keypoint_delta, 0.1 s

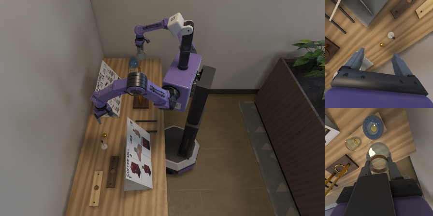R -162 1137 1524, 0 100 0, 34 0 94, 48. L -340 1095 729, 0 100 0, -78 0 -63, 80. Base. Camera 2109, 3 80 60, 100 -4 0

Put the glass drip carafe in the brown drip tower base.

R461494447503500509496500489 L505547454492501510508501488 B500500500
